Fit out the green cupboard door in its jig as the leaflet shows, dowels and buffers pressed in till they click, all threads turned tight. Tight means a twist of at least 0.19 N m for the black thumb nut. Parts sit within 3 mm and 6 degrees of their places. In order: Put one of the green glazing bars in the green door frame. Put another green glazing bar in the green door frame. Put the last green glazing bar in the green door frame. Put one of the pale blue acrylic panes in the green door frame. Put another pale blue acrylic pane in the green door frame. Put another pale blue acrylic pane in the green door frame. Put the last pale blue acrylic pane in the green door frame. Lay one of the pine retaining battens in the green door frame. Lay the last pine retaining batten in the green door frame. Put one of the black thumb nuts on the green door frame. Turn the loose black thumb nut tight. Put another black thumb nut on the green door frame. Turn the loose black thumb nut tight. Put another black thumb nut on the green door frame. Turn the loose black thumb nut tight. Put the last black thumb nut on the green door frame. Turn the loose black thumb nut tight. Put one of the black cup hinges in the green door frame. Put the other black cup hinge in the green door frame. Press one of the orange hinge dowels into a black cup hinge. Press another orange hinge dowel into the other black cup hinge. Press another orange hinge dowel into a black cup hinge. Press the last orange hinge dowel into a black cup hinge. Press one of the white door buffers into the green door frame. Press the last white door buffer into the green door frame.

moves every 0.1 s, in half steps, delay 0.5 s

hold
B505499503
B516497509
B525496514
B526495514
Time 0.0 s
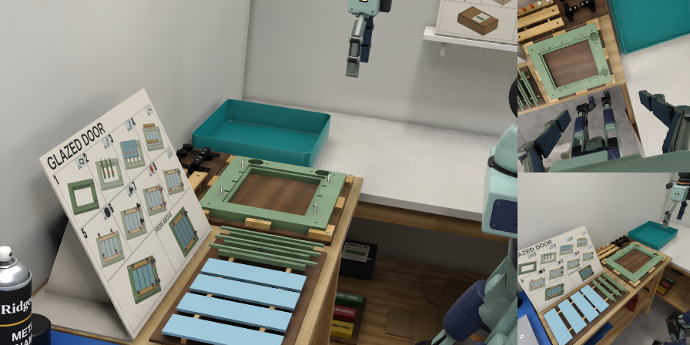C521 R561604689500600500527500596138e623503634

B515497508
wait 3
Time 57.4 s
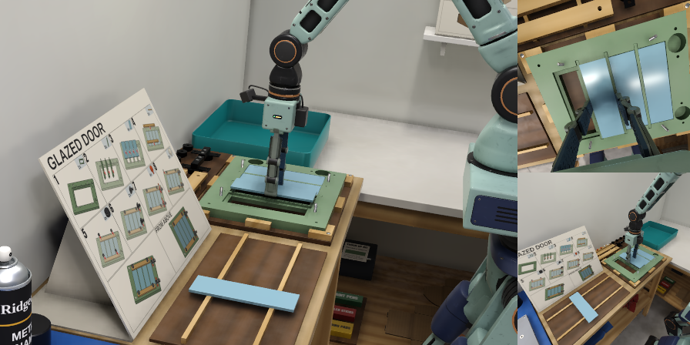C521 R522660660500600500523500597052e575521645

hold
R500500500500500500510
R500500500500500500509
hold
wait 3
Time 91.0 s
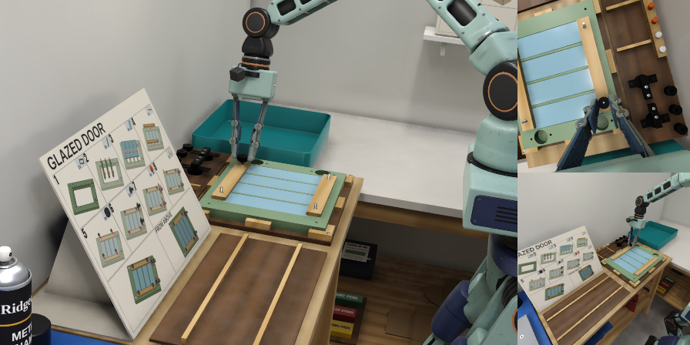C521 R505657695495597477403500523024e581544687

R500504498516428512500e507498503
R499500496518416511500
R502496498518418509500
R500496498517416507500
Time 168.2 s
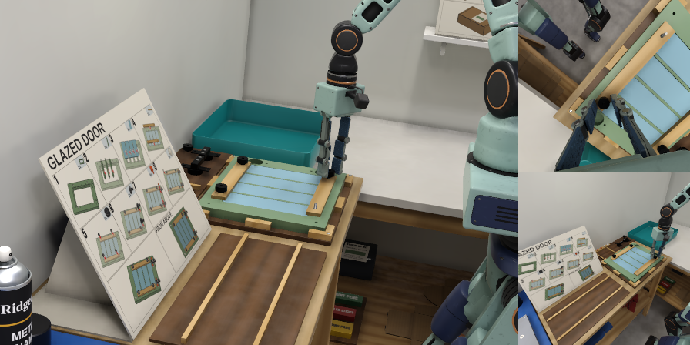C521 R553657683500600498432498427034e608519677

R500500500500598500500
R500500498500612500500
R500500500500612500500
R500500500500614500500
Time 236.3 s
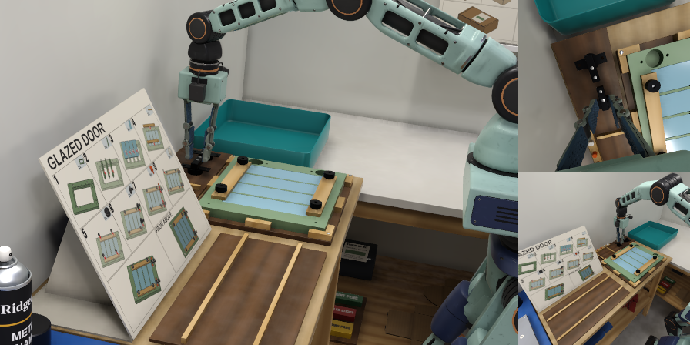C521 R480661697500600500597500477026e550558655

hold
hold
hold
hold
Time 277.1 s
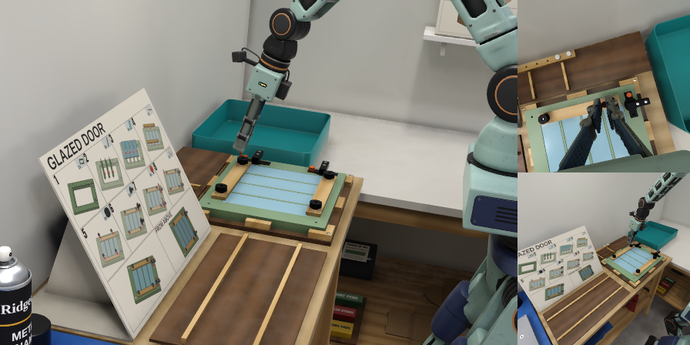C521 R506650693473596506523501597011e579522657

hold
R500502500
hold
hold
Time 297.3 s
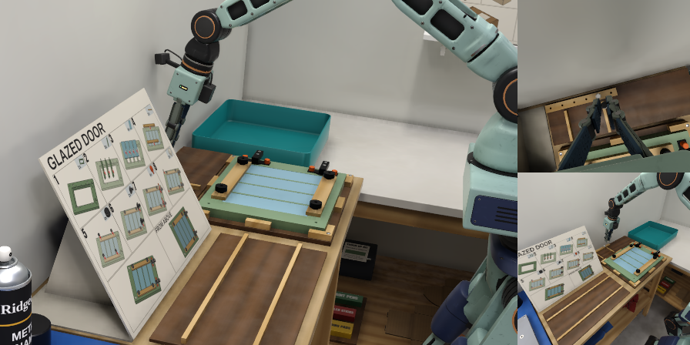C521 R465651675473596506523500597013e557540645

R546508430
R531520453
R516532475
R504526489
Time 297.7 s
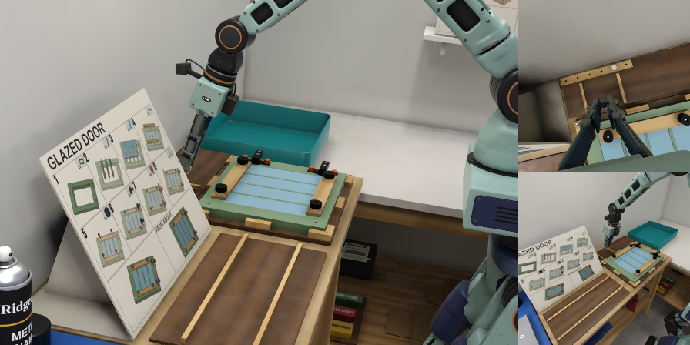C521 R478651656473596506523500597013e564529634

hold
R500502500
hold
hold
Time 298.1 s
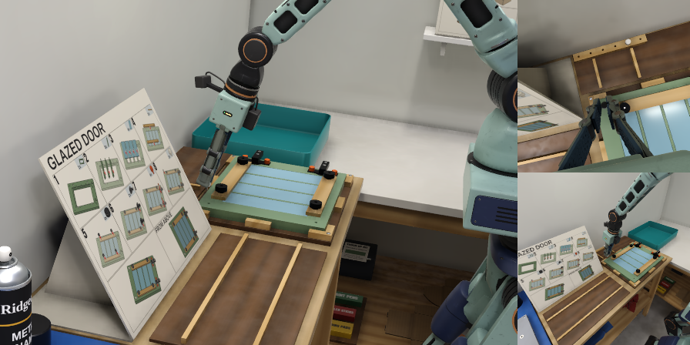C521 R488653641473596507523500597013e568524625

hold
hold
hold
hold
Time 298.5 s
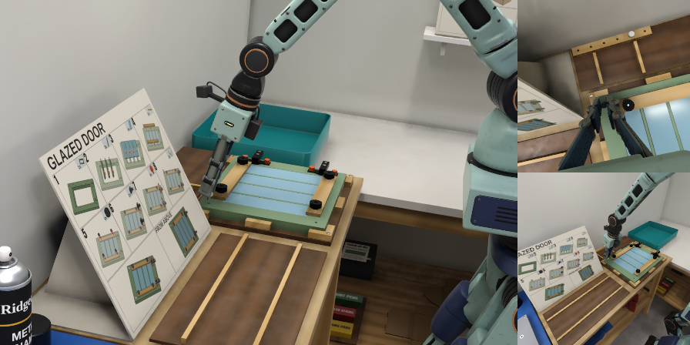C521 R489657640474596506523500597013e567526625

R500506500
R502512500
R502514500
R502514500
R502516500
R502520500
R502522500
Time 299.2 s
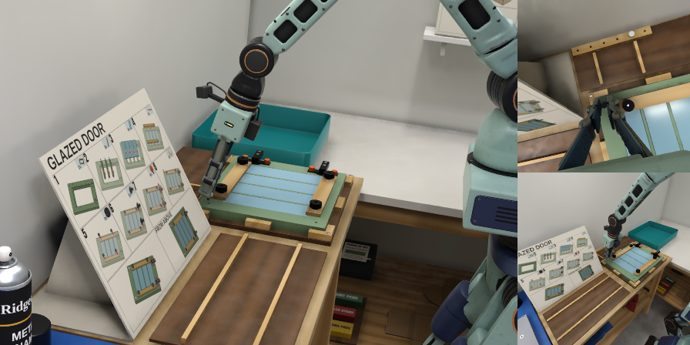C521 R489657640474596506523500597013e567526625

hold
hold
R500512500
R500504500
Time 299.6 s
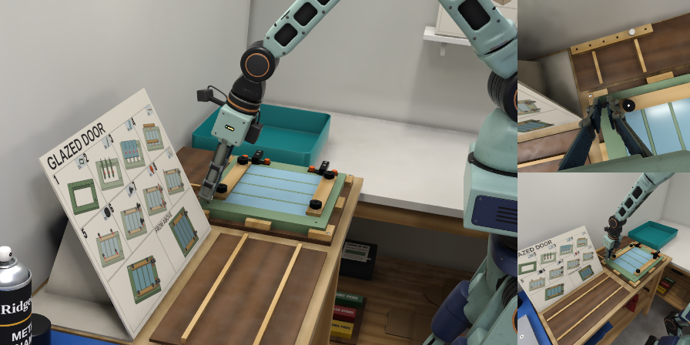C521 R489659640473596506523500597013e566527625

R498498498
hold
R500500500
hold
hold
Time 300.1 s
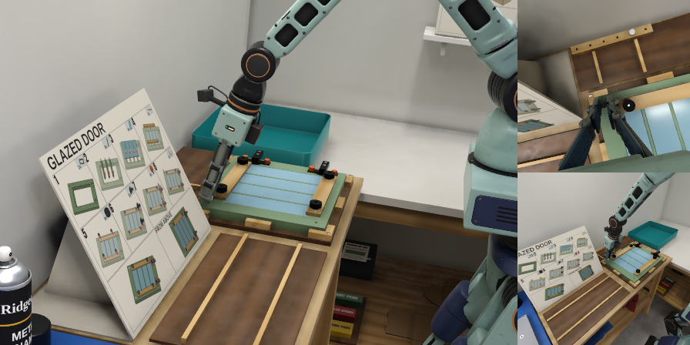C521 R489659640473596506523500597013e566527625

R500500502
hold
R498500500
hold
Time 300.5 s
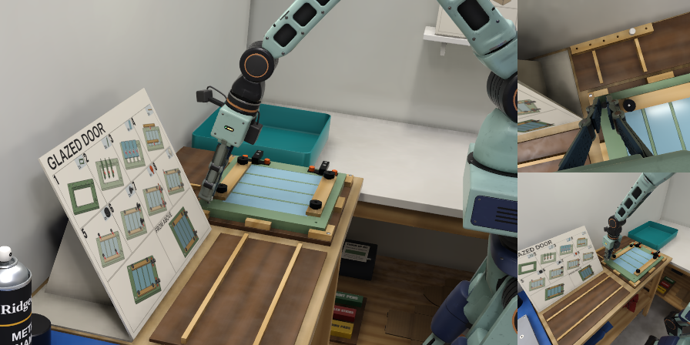C521 R489659639474596506523500597013e566527625

hold
R498502500
R500504500
R500510500
R500514500
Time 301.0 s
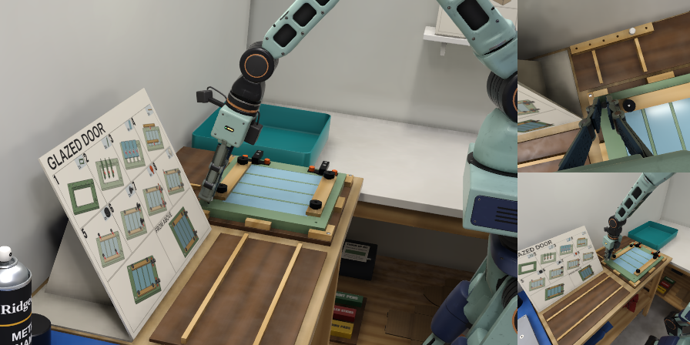C521 R489659640474596506523500597013e566527625

R500510500
hold
hold
R500512500
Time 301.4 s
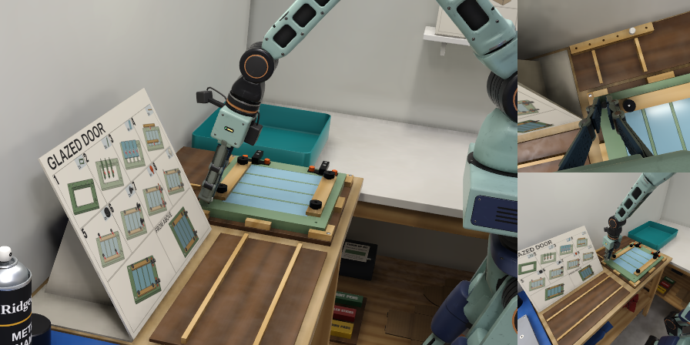C521 R489659640474596506523500597013e566527625

R502518500
R504524499
R506530499
hold
hold
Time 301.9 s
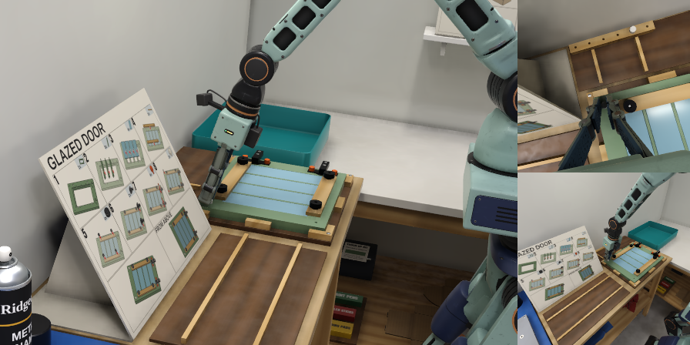C521 R489661640473596506523500597013e565527625

R502522500
R500514500
R500510500
R500506500
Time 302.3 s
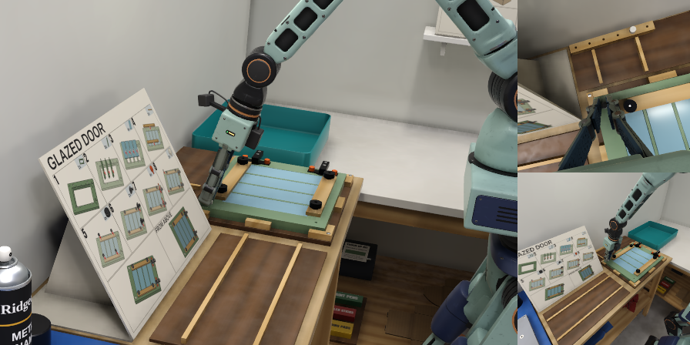C521 R489661640472596506523500597013e565528625

hold
hold
R500500500
hold
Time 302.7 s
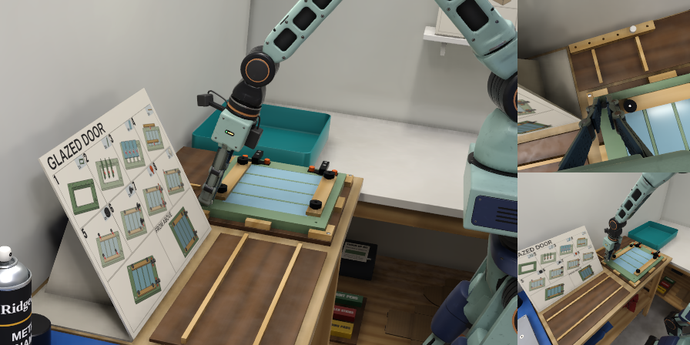C521 R489661640473596506523500597013e565528625

hold
hold
R500500500500500500510
R500500500500500500507
hold
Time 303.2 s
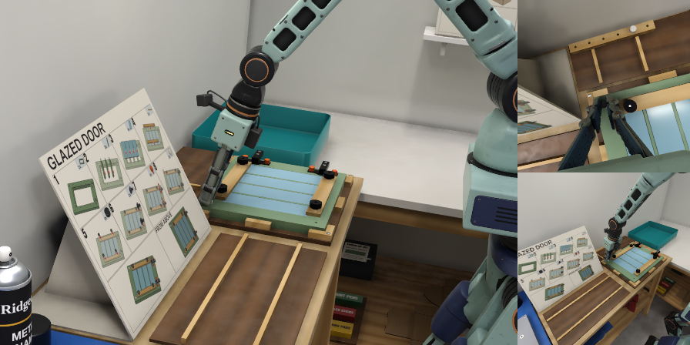C521 R489661640474596506523500597013e565528625

hold
hold
hold
R498482500
R495466507
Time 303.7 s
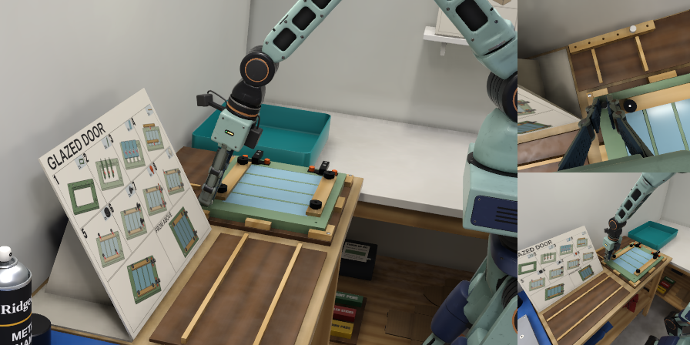C521 R489661640473596506523500597019e565527625

R474464530500500500503
R450476558
R434488575
R431498579
R431500579
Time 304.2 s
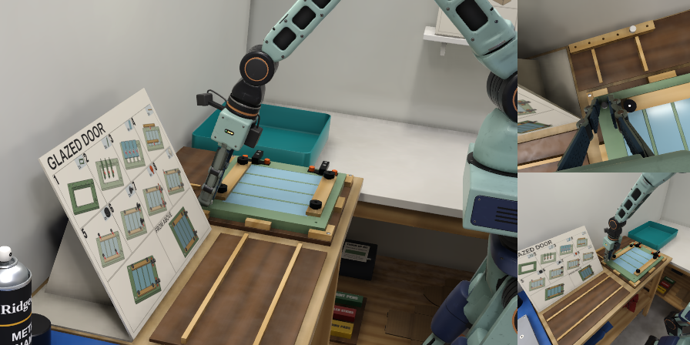C521 R489659640474596506523500597021e566527625

R431502577
R432502575
R441506568
R459518547
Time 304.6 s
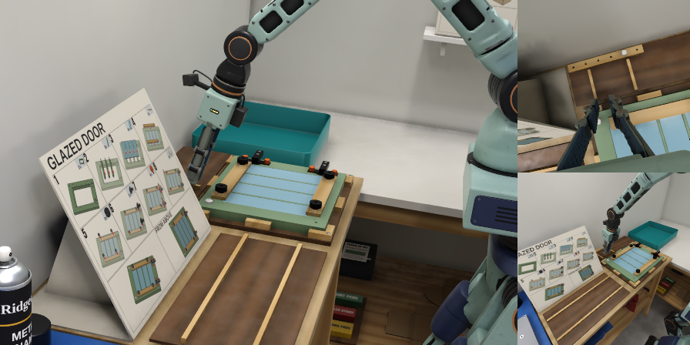C521 R479654650474596506523500597024e563529631

R478530526
R489524510
R496510503
hold
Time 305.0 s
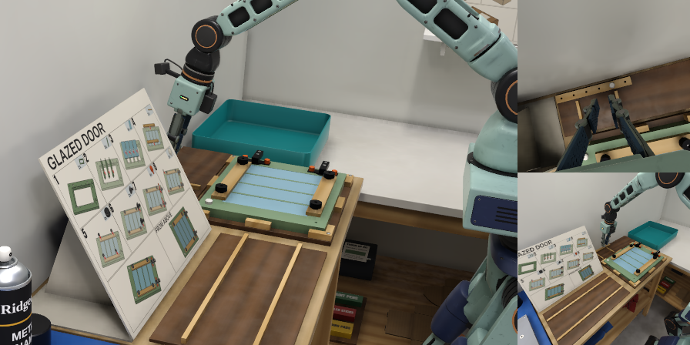C521 R464654668474596506523500597024e555542642

hold
hold
hold
hold
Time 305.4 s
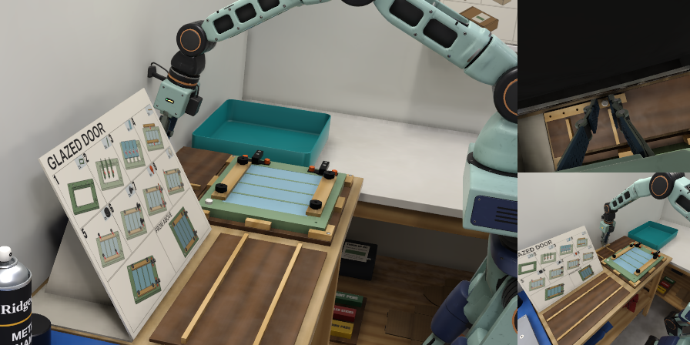C521 R458659675474596506523500597024e551551646

R500502500
hold
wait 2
R500510500
R500520500
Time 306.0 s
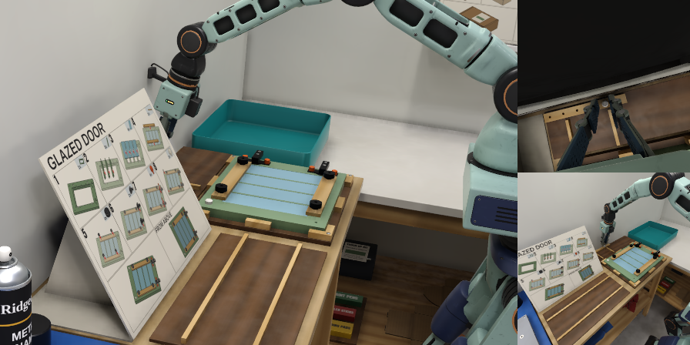C521 R458659675473596506523500597024e551550646

R500522500
R500520500
R500512500
R500506500
R500502500500500500490
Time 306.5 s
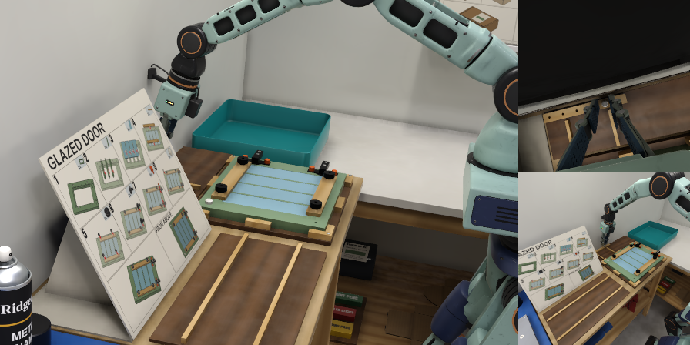C521 R458660675473596506523500597024e550551646

R500502500500500500485
hold
hold
hold
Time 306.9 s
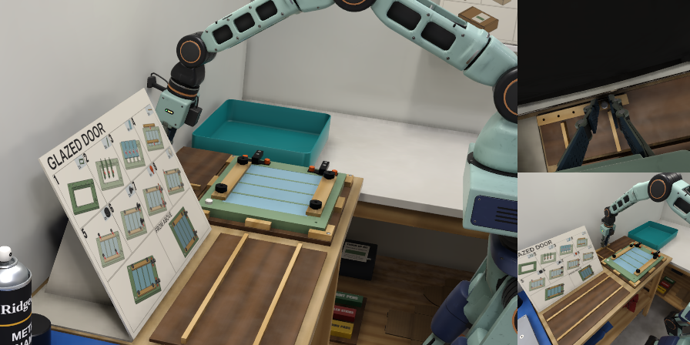C521 R458664675473596506523500597024e549553647

hold
hold
hold
R500480500
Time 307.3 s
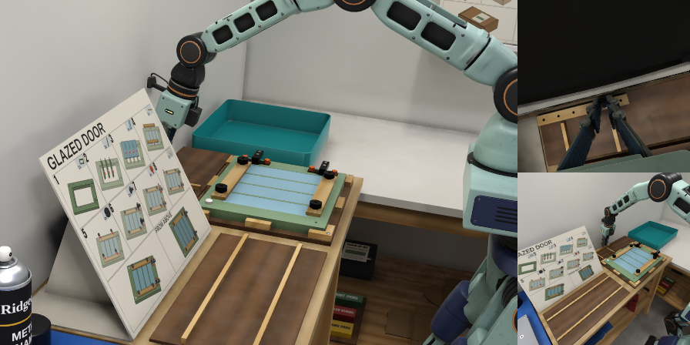C521 R458664675473596506523500597014e549553647

R504460497500498500500
R518442487500492500500
R539442478500486500500
R564460466500478500500
R582484455500472498500
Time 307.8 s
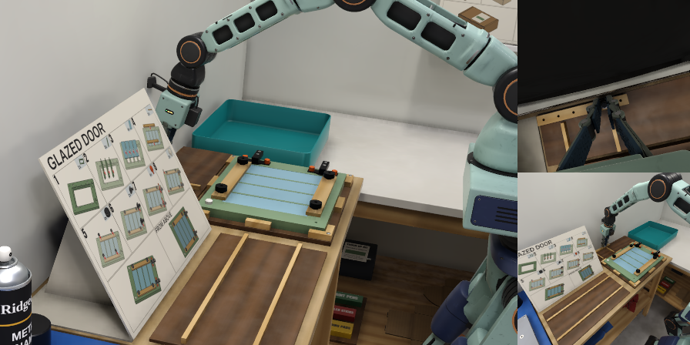C521 R458664675473596506523500597013e549553647

R589498448500468498500
R589500448500466498500
R590500450500468498500
R590500450498468498500
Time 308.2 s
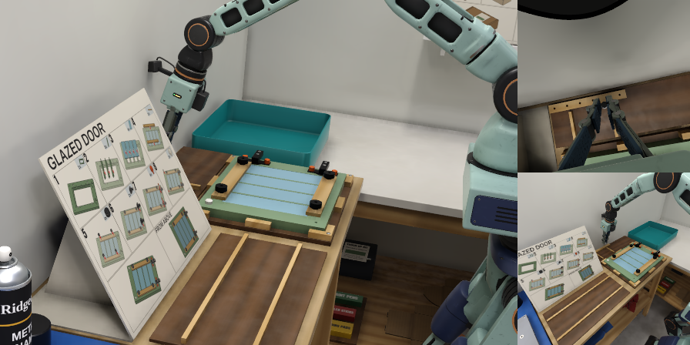C521 R462653672472596505517500598013e555543646

R589500448498468498500
R588500450500468498500
R588502450500468498500
R589502448500468498500
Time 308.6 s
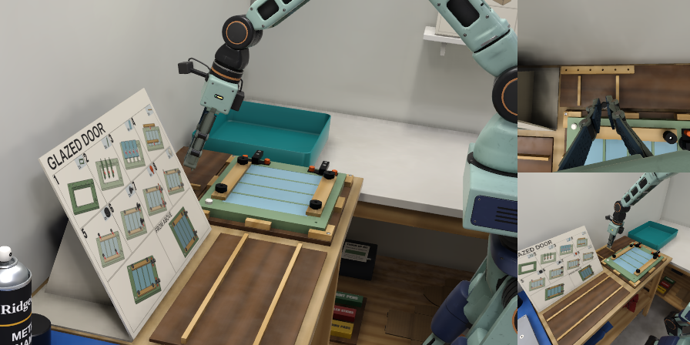C521 R481651661472596499494499600013e567528646

R591502448498468498500
R589500448498468498500
R590500450500466498500
R590502450500466498500
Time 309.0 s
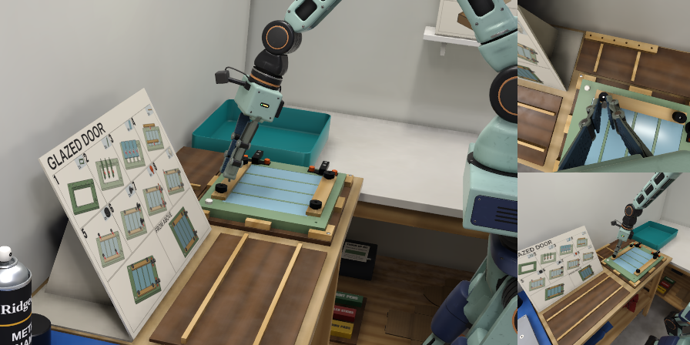C521 R501651650473596492470499595013e579519648

R580504454500470498500
R569510461500474498500
R546522473498482498500
R524530486498492498500
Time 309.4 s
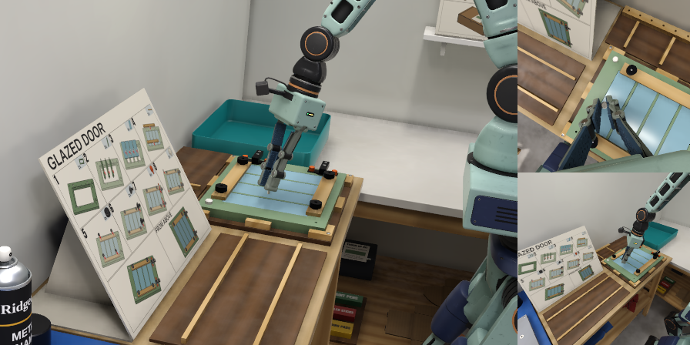C521 R521651639475596485448500585013e590513649

R509524495
R502510498
R500502500
hold
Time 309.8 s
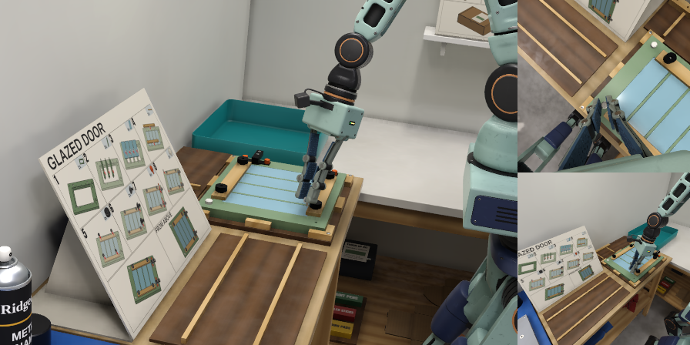C521 R539652629480596481429499571013e598509649

hold
hold
hold
hold
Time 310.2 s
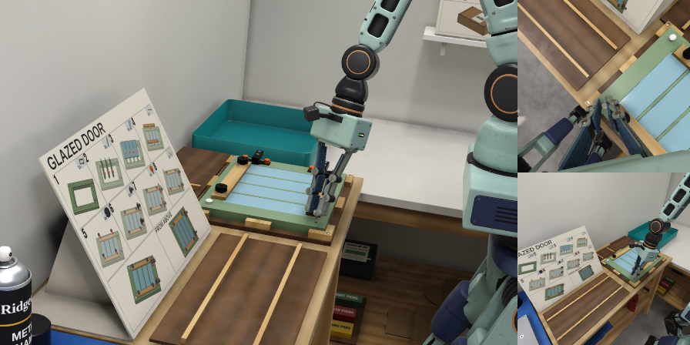C521 R542656627481596479427500568013e595511652

hold
R500508498
R500516498
R500516500
R502514500
hold
R500502500
hold
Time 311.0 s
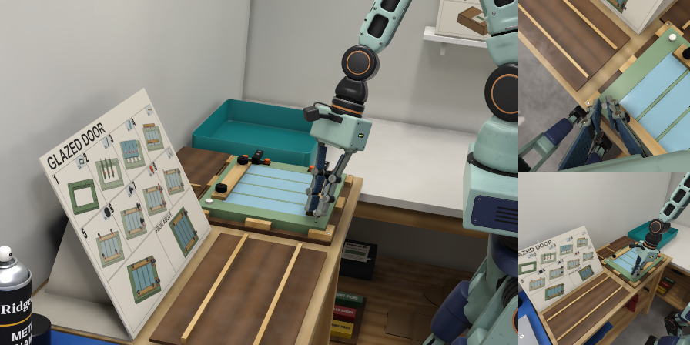C521 R542657627481596479427500568013e594512652

hold
R500506500
R502512500
R502514500
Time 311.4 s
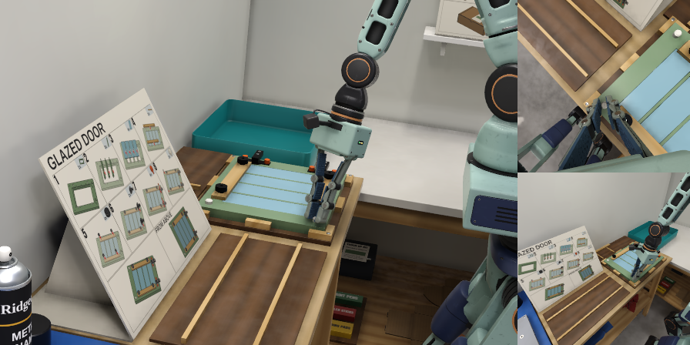C521 R542660627481596479427500568013e592513653

R502518500
hold
hold
R502514500
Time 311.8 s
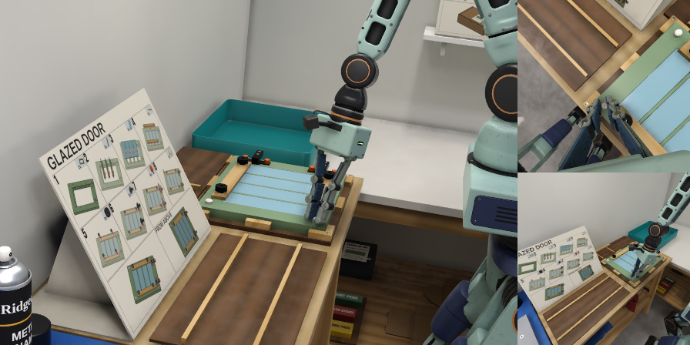C521 R542661627481596479427500568013e591514653

R500510500
R500506500
R498504500
hold
hold
